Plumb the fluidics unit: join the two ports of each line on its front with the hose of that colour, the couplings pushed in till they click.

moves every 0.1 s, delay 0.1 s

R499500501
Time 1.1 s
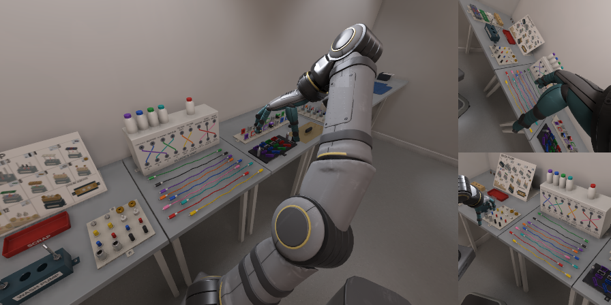C536 R530560352500600500411500546081t513490603i518589604m503590605e530563288 E438536

B501497498
B503489492
B505477483
B507466475
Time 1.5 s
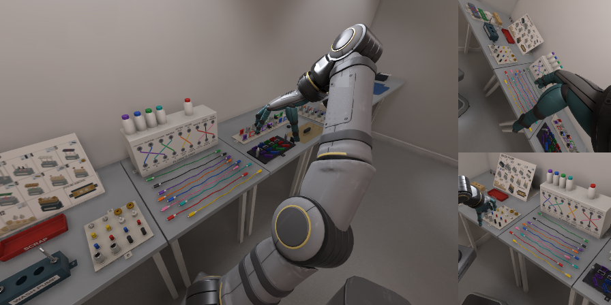C536 R530560352500600500411500546081t513490603i518589604m503590605e529563288 E438536

B510456467
B512447461
B513440456
B513436453
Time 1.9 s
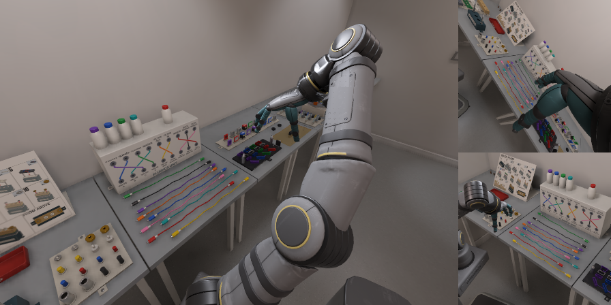C536 R530560352500600500411500546081t513490603i518589604m503590605e529563286 E438536

R500500501 B513434451
B513433451
B513435453
B513439455
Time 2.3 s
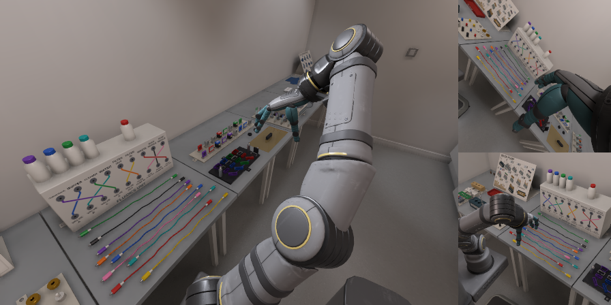C536 R530560352500600500411500546081t513490603i518589604m503590605e529563285 E438536

B511445460
B510453465
B508463472
B506474480
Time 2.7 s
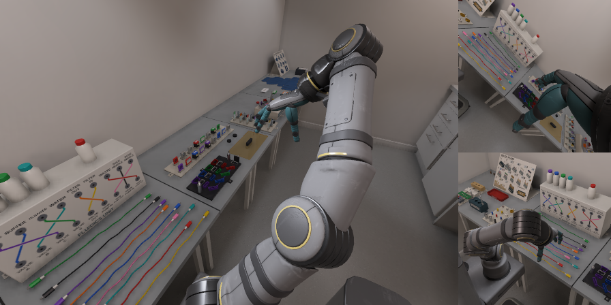C536 R530560352500600500411500546081t513490603i518589604m503590605e529563286 E438536

B504485489
hold
hold
hold
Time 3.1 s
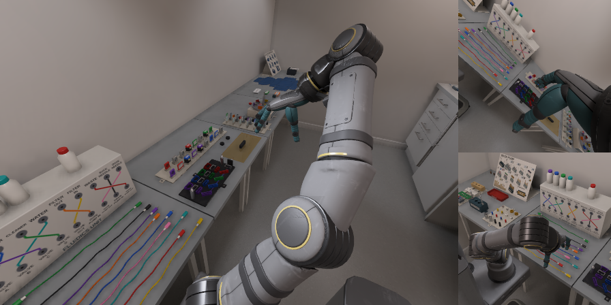C536 R530560352500600500411500546081t513490603i518589604m503590605e530563288 E438536

hold
hold
E506502
E527507
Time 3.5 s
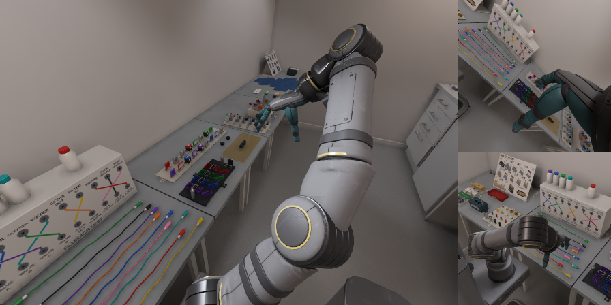C536 R530560352500600500411500546081t513490603i518589604m503590605e530563288 E438536

E559516
E594526
E621534
E635537
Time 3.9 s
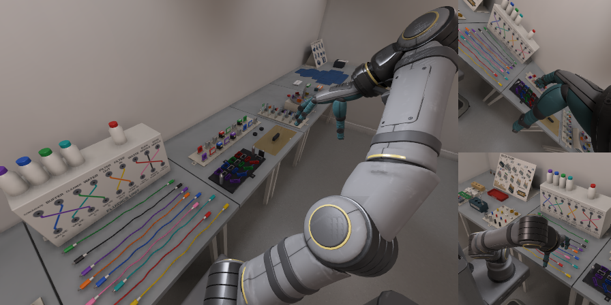C540 R560558341500600500425500567081t513490603i518589604m503590605e544562280 E452540

E634537
E617532
E586524
hold
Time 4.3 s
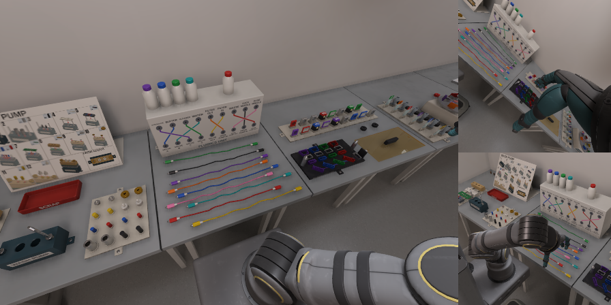C549 R610555297500600500470500595081t513490603i518589604m503590605e564559252 E483549

hold
hold
hold
hold
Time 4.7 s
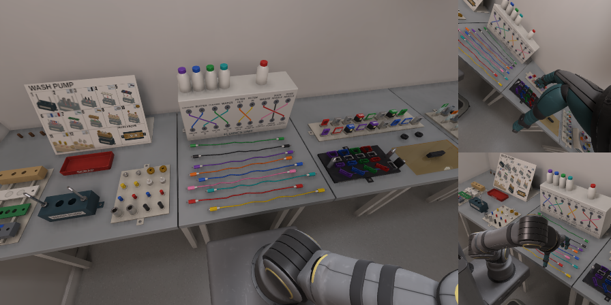C551 R617555284500600500482500598081t513490603i518589604m503590605e566558245 E490551

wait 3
Ri499500500m500489500
Ri497500500m500467492
Ri496500500m501452473
Ri496500500m502460461
Rm502479465
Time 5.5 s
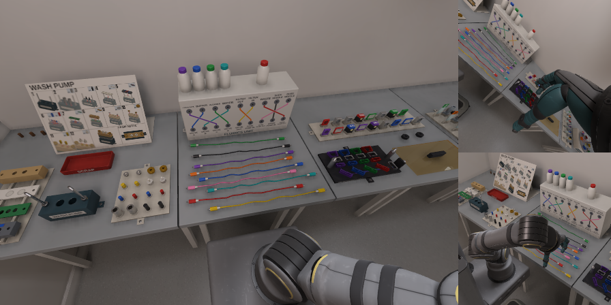C551 R617555284500600500482500598071t513490603i515589604m503558597e566558245 E490551

hold
Rm500499493
hold
R499501503t500504501i500495501
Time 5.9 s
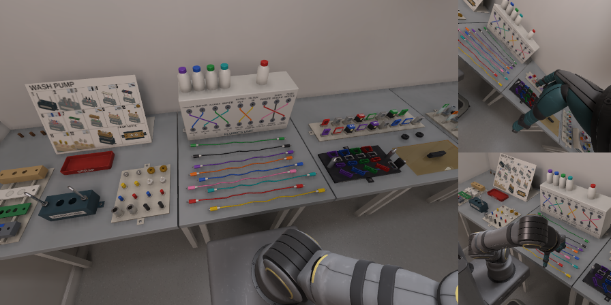C551 R617555284500600500482500598060t513489603i513588604m505537563e566558245 E490551

R497504507499500499500t500510501i500490501
R493510514497500497500t500511501i500488501
R488518523495499495500t500513500i500491499
R483526532494499493500t500512500i500492499
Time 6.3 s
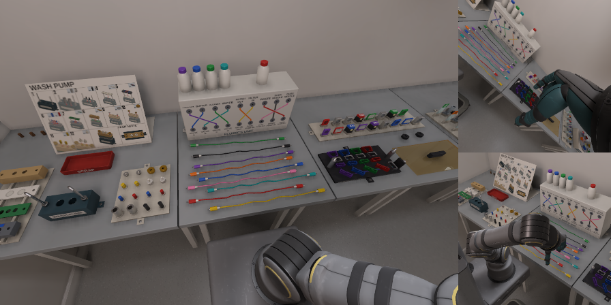C551 R615557286502600498482502598045t513499605i513576606m505537563e564557244 E490551

R478533540492499491500t500512500i500490500
R475538546491499490500t500513500i500488500
R473541549491498489500t500511500i500488500
R473542549492497490500t500509500
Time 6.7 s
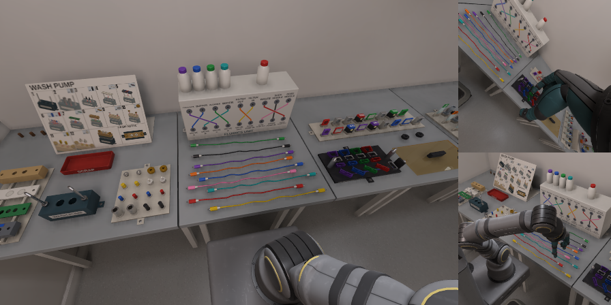C551 R608568300512599489481513597024t513514605i513564606m505537563e554553242 E490551

R473542549493497490500t500507500i500495500
R474541549494497490500t500503500i500496500
R474541549494497490500i500499500
R474541549495497490500t501508498i501491498m500500499
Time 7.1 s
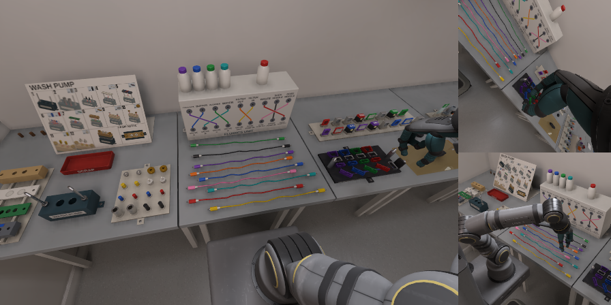C551 R600583316525595481480525595013t513521605i513557606m505537563e547551243 E490551

R473542549496496490500t500501500i500499500m500499500
R473542548498496491500t500506499i500493499m500500499
R473541548500496491500t499498501i499503501m500500501
R474541548502496492500
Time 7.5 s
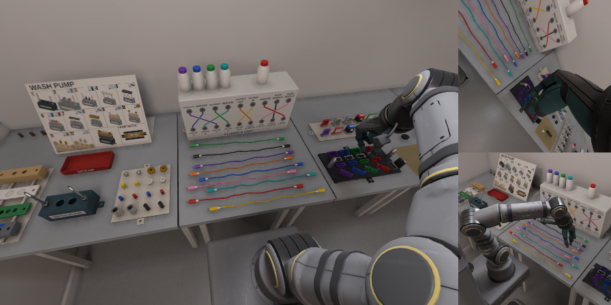C551 R591597332537590477480532593007t513525604i513552605m505537562e545548250 E490551

R474541548503496492500
R474541548503496492500
R474541547503496492500
R474541548503496492500m500500499
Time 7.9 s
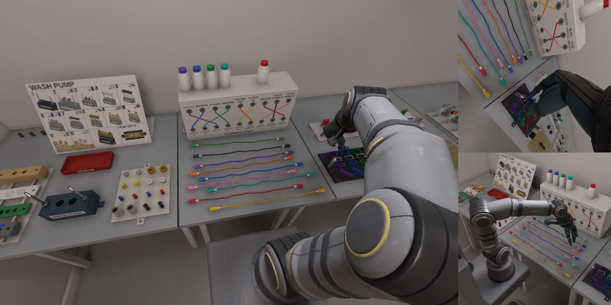C551 R582611348547586481479532592010t513523605i513555606m505537563e542546260 E490551

R474541548505496492500
R474541548506496493500
R474541547508496493500
R475541547510496493500
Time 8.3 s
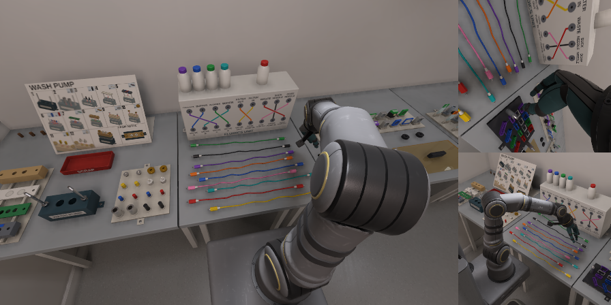C551 R573626364555583487478529593011t513523605i513555606m505537562e537546276 E490551

R475541548511497493500
R475540547511497494500
R475541547511497494500
R477540543511497494500
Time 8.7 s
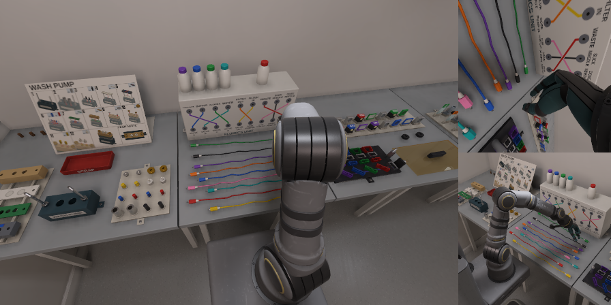C551 R565640380562579498476520595011t513523605i513555606m505537562e528551293 E490551

R480538537511497494500
R486534529511498494500
R492527520509498495500
R498521513
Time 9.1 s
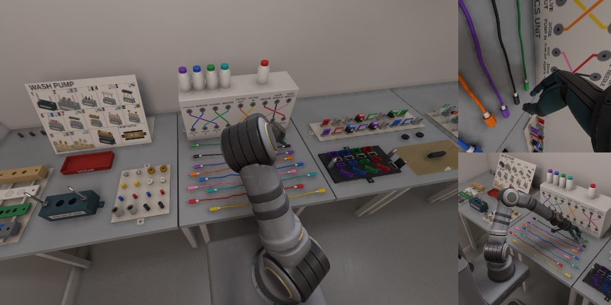C551 R559654392566574509475511596011t513523605i513555606m505537562e510565307 E490551

R501514507504499498500
R504509503
R503504501
R502502500
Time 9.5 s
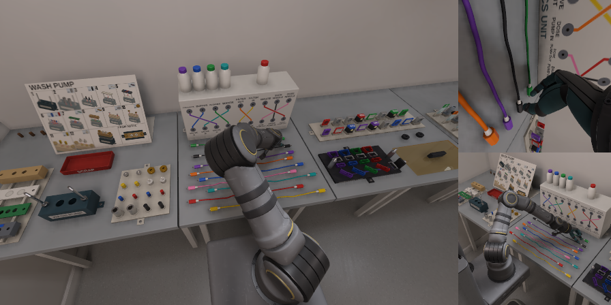C551 R559659394568572513474507596011t513523605i513555606m505537562e502574311 E490551

hold
R501500501
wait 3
R503502501
R506505501500501500500
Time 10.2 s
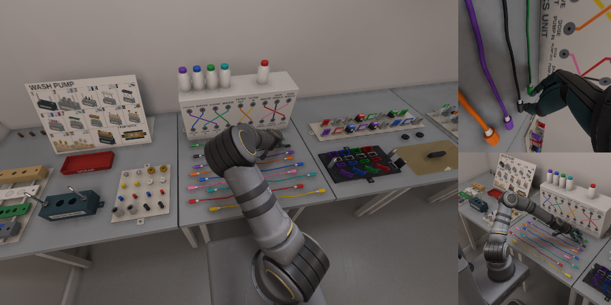C551 R559659395568572513474507596011t513523605i513555606m505537562e502575311 E490551

R509509502e506504508
R511512502500502500500e506507509
R510513502e505508509
R507513501e502510508
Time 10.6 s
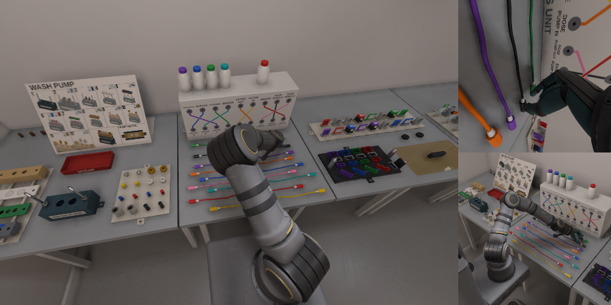C551 R561662395568572512475507597011t513523605i513555606m505537562e503577314 E490551

R504510501e500508505
R502506500e499506503
Re499503501
Ri500501500
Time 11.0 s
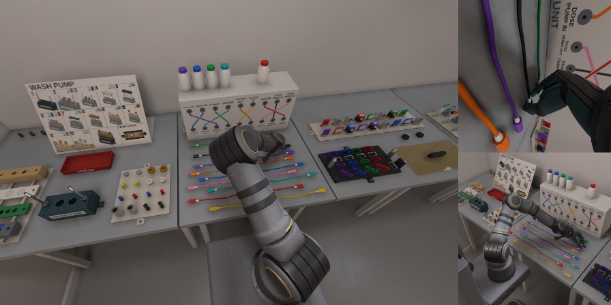C551 R563665396568572512476507597010t513523605i513555605m505537562e503579316 E490551

hold
hold
Rt500506500i501495500
hold
Rt500506500
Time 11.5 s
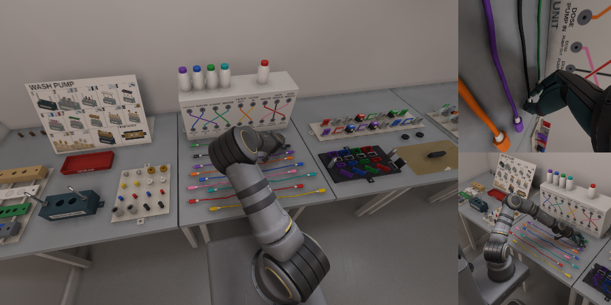C551 R563665396568572512476506597008t513525605i513555606m505537562e503579316 E490551

R502503499t500506500i501493500
Rt500506500
R502503499t500506499i501492499
Rt500506500i501490499
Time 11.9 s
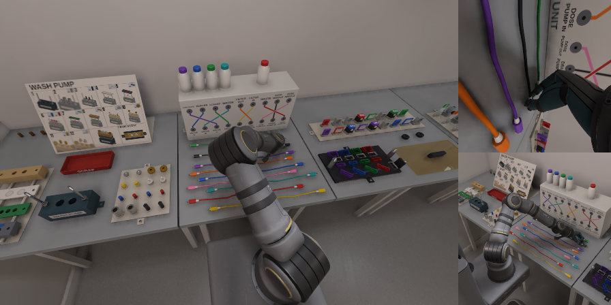C551 R563665396568572513476506597000t513532605i513552607m505537562e503579316 E490551

Rt500503499i501493498
Rt501506498i502490497m500500499
Rt501508497i502489496m500500497
R502502499i502488496
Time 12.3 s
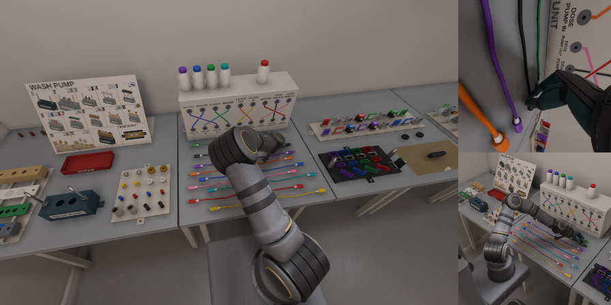C551 R563665396568572513476506597000t513534605i513550606m505537562e503579316 E490551

R501499498t500508497m500500497
R500495498499499500500m500500497
R498489499499497499500
R496484501499492496500t500506498i501492497m500500497
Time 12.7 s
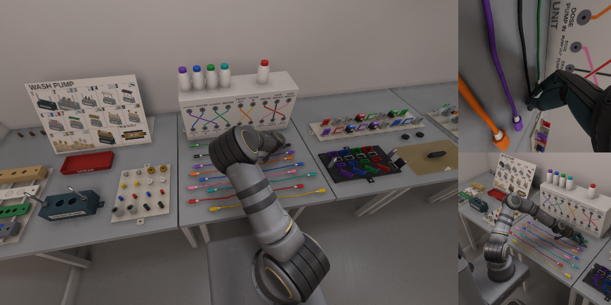C551 R563664395568572512475507597000t513534605i513549606m505537558e503579315 E490551

R495482501499487492500t500505499i501492498
R495483501499480489500m500500499
R496484501499475487500t500506498m500500501e493497493
R497486501499471486500e494499496
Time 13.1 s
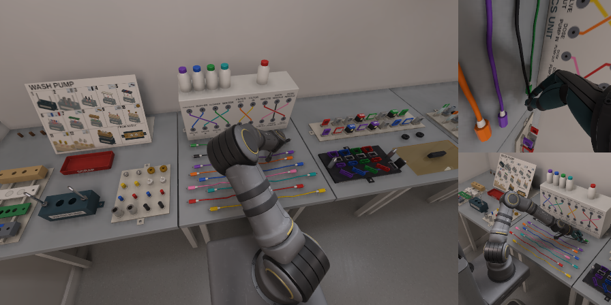C551 R561658396572565524460511591000t513533605i513548606m505537556e503575313 E490551

R497486501500470486500e497500498
R497487502500468487500e502498501
R497487503500468488500
R497487504499467490500
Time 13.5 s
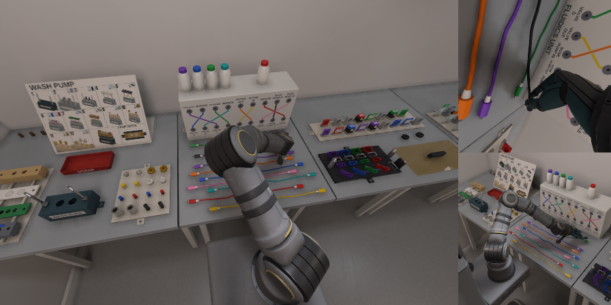C551 R560653397568554550433520571000t513532605i513548606m505537557e502575312 E490551

R496488505498467492500
R497489507496467493500
R498492508494467494500
R499494510491468494500e521508516
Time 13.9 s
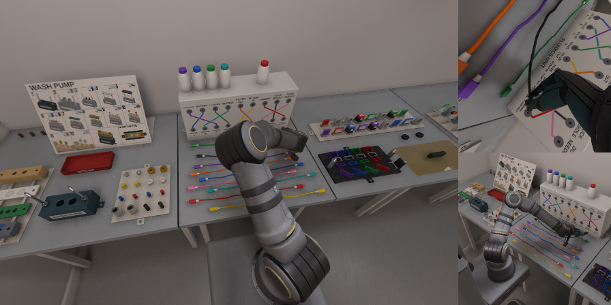C551 R558649400549549572413530539000t513532605i513548606m505537557e507574314 E490551

R500498511488469494500e521514519
R501500512485470492500e520518520
R501501512483471491500e520521520
R500501512484474490500
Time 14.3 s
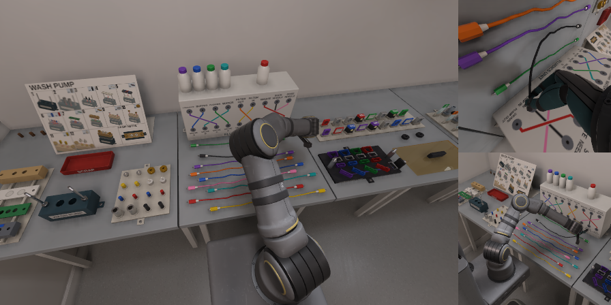C551 R557649404525557578408540500000t513533605i513548606m505537557e514577320 E490551

R500501512485478490500
R500501512489483491500
R499500510493489494500
R499500508496493496500
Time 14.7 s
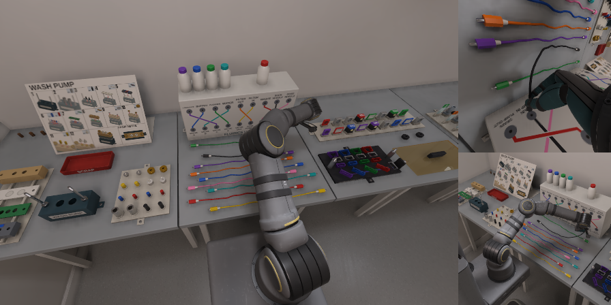C551 R556649408513568573417548470000t513533605i513548606m505537557e520584326 E490551

R499500506
hold
hold
hold
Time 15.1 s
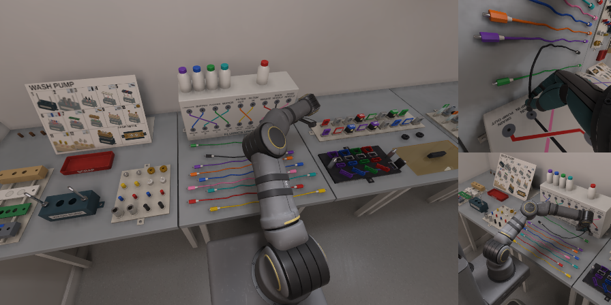C551 R556650410512569571420549465000t513533605i513548606m505537557e522587327 E490551

hold
R500499500
R500498500
R499495500
R498495501
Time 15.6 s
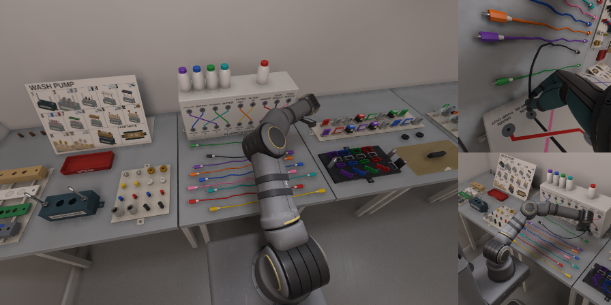C551 R556649410512569571420549466000t513533605i513548606m505537557e522587327 E490551

R498496503
R499498505
R500499505
R500500505
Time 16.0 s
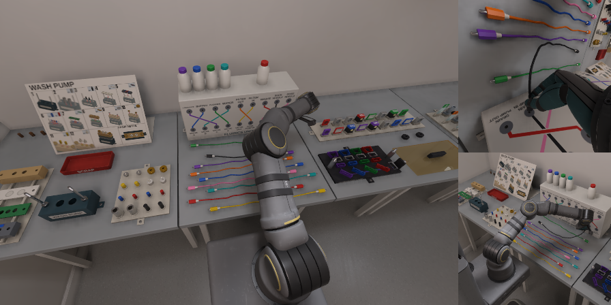C551 R555648411512569571420549466000t513533605i513548606m505537557e522587327 E490551

R499500505
R500500504
hold
hold
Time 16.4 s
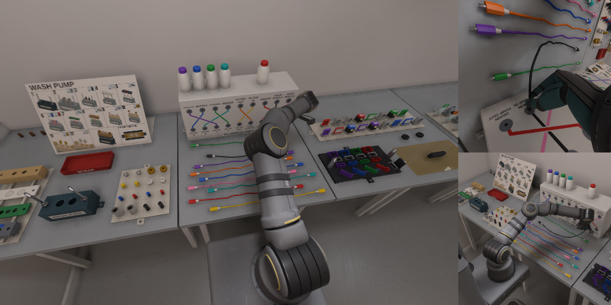C551 R555648412512569571420549466000t513533605i513548606m505537557e523588328 E490551

hold
hold
R498501503
R496502504t500508498i501492497
R495503505i501491497m500500499
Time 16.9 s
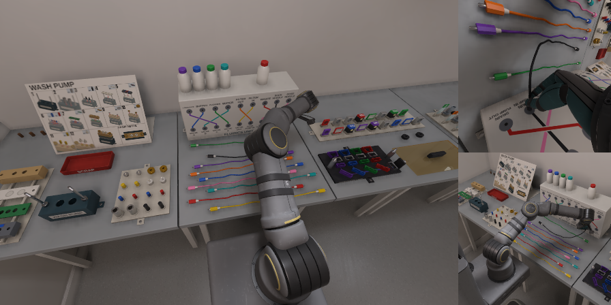C551 R555648413512569571420549466000t513533605i513548606m505537557e523588328 E490551

R495503506t500509497i502490497
R495502507m500500498
R496501508t499509497
R497500508
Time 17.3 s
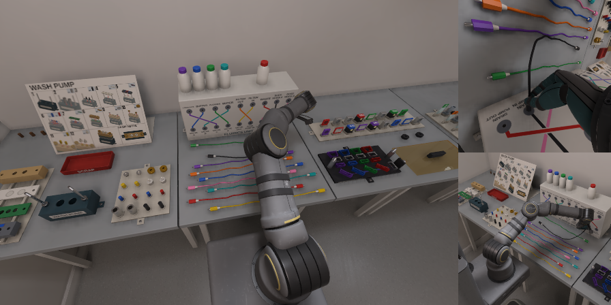C551 R553649414512569571420549466000t516534605i514549607m505537556e523589329 E490551

R498501509m500500499
hold
hold
hold
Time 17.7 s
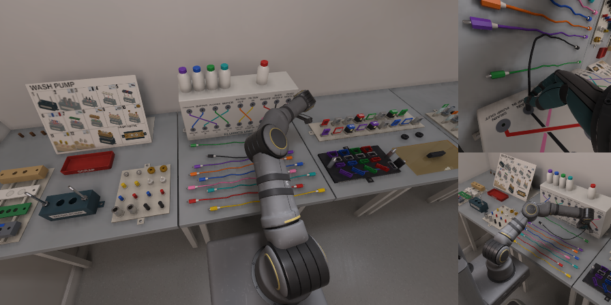C551 R553649415512569571420549465000t517535605i514549607m505537555e524589329 E490551

R499501508
R499501509
R499501511
R498501510
R498500511
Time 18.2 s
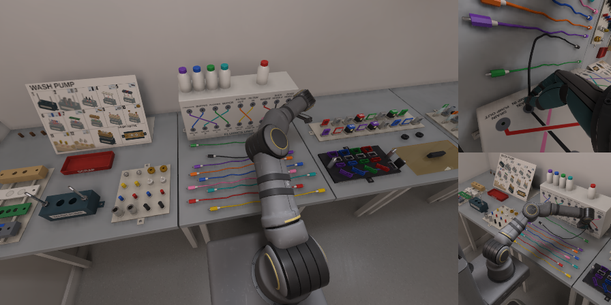C551 R553649416512569571420549465000t517535605i514549607m505537554e525590329 E490551

hold
R498500508
R498501505
R499502501
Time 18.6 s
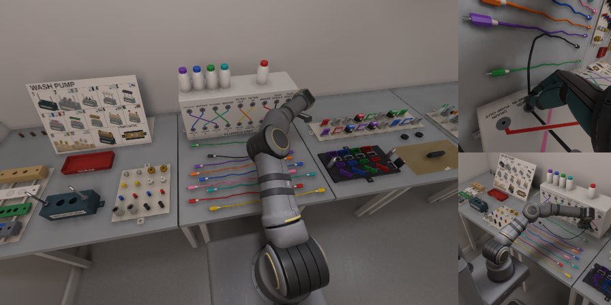C551 R553649416512570571420549465000t518536604i515550607m505537554e525590330 E490551

R499502498
R499502498
hold
hold
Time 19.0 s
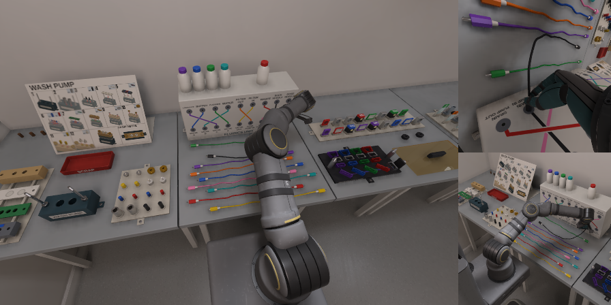C551 R553649415512569571420549466000t516534605i514549607m505537554e524589329 E490551

hold
R499498499
R499496497t497504498i500494497m500500502
R498491494499501500500t497496499i499502498m500500505
R497487490498503501500t497491499i499507499m500499506
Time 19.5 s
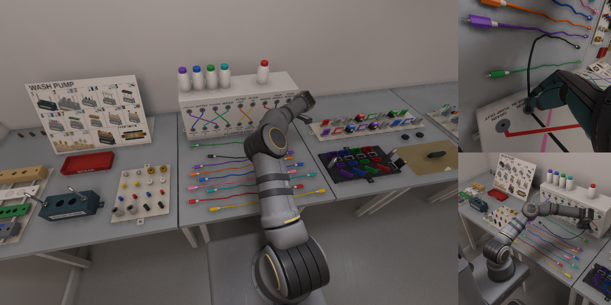C551 R553649414512569571420549466000t516533605i514548606m505537555e523589328 E490551

R494486488496507502500t498489500i499510500m500500503
R489488487493511503500i499507501m500500502
R484492488489517505500t500496500m500500502
R480496489486522507500m500500502
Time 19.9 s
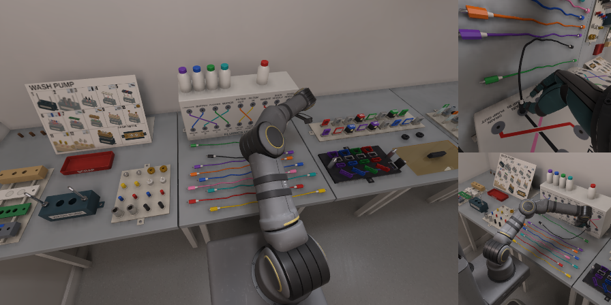C551 R551645410515572568417546469009t512524604i513555605m505537560e520585326 E490551

R478499491484525510500
R476501491483526511500m500500501
R476502491482526512500
R476503490482527513500
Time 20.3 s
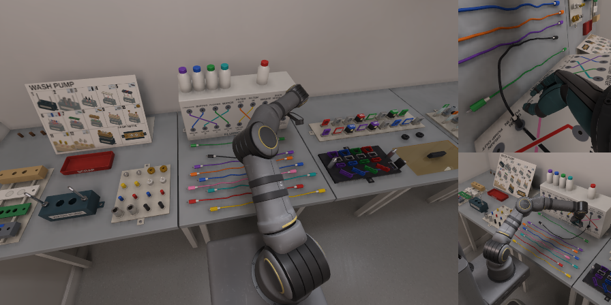C551 R544644406523584548407533487011t513523604i513556606m505537562e516584324 E490551

R476503490483527514500
R475503490484527515500
R475503490484527515500
R475503490485527515500
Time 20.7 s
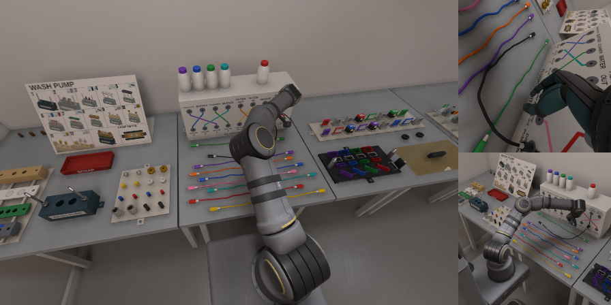C551 R535646402520595522402518513011t513523604i513556606m505536562e514584324 E490551

R475504489485527515500e491500496
R474504488485527516500
R475504487485527516500
R474504487486526516500
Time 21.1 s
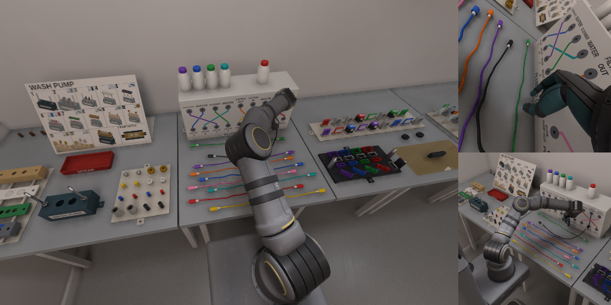C551 R526647397506600500409506542011t513523604i513556606m505536562e512583322 E490551

R474504487487526517500
R473505486488526517500
R473505486488527518500
R474505486488527518500
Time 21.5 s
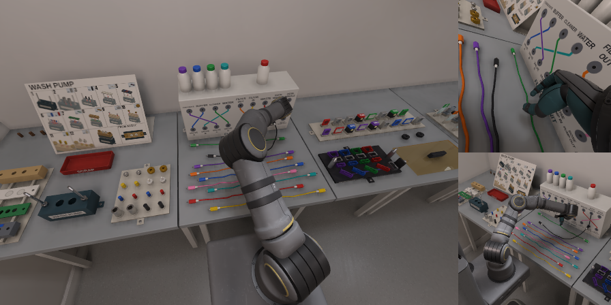C551 R516649392484598485426498568011t513523604i513556606m505536562e508580319 E490551

R474506486488526517500
R473506485488526517500
R473506484488526517500e488489484
R474506484489527518500e489488483
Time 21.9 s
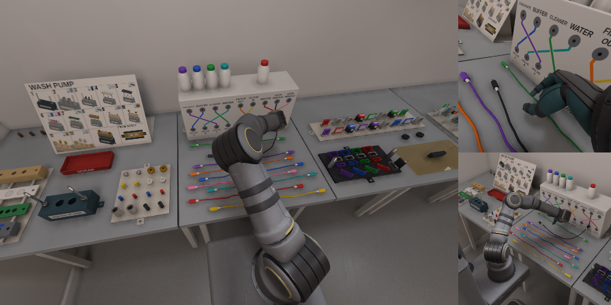C551 R506651387459589481452497588011t513523604i513556606m505536562e505576314 E490551

R476508485490527519500e491489485
R479510487492527519500e494490487
R483512489493525519500e495495492
R488515492494523517500
